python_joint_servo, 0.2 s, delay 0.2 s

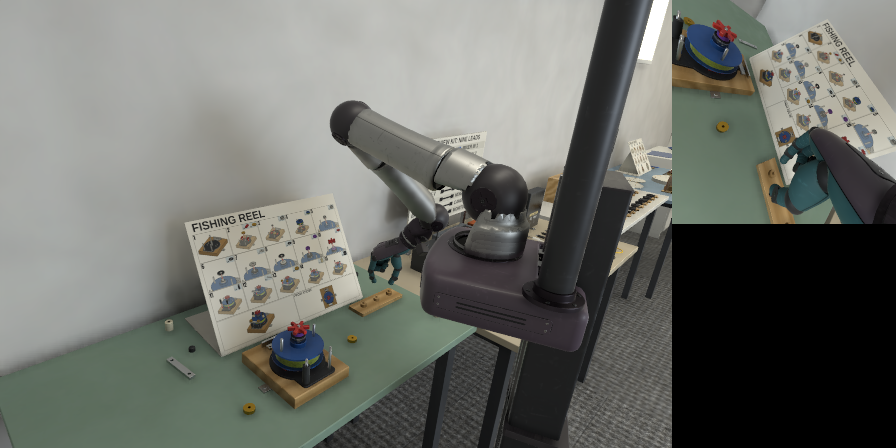R joints 15 76 -47 121 -55 -78 14, 329 -251 141, 6 -15 -99, 96 29 1, 19, tips 15 24 125, 16 71 126, 6 44 74, -10 40 66, -21 39 59. Torso joints 939. Base. Camera 17 857 732, 36 -86 -35, -91 -41 6
arm.servo_j([0.261, 1.321, -0.818, 2.113, -0.963, -1.368, 0.238])
arm.gripper.move(0.019)
arm.move_thumb(0.015, 0.024, 0.125)
arm.move_index(0.016, 0.071, 0.126)
arm.move_middle(0.006, 0.044, 0.074)
arm.move_ring(-0.010, 0.040, 0.066)
arm.move_little(-0.021, 0.039, 0.059)
torso.move(0.939)
base.move(0.000, 0.000, 0.000)

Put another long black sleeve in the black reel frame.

arm.servo_j([0.443, 1.401, -0.882, 1.823, -1.040, -1.352, 0.349])
arm.move_thumb(0.015, 0.023, 0.125)
arm.move_index(0.015, 0.070, 0.126)
